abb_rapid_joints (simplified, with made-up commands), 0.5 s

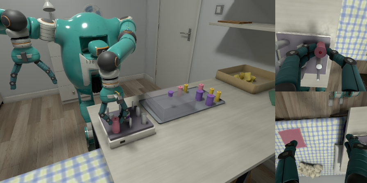R joints 83 88 -65 119 103 -90 -40, 377 -311 1034, 0 0 -100, 0 100 0, 126, tips 0 -75 146, 12 74 147, -12 74 147. L joints 95 2 -67 25 -103 83 -47, 595 -47 911, 10 1 -99, 4 -100 0, 23, tips 0 20 145, 12 -20 146, -12 -21 146. Torso joints 487. Base. Camera 1099 -186 1310, -80 38 -46, 43 91 0
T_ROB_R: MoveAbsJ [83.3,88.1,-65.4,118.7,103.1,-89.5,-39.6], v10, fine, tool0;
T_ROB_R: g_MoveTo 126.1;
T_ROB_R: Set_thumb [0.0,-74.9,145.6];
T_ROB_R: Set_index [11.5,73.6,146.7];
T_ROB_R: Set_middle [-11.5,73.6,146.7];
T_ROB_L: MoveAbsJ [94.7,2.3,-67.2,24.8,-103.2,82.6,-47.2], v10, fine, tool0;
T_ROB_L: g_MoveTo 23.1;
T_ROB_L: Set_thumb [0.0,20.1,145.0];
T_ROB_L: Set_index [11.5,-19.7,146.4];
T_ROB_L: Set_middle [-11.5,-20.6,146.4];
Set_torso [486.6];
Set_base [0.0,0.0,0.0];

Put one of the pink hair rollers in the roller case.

T_ROB_L: MoveAbsJ [94.4,2.0,-67.3,24.4,-103.3,82.1,-47.3], v10, fine, tool0;
T_ROB_L: g_MoveTo 8.2;
T_ROB_L: Set_thumb [0.0,17.6,145.0];
T_ROB_L: Set_index [11.5,-17.6,146.2];
T_ROB_L: Set_middle [-11.5,-18.4,146.2];
Set_base [-0.1,0.0,0.0];
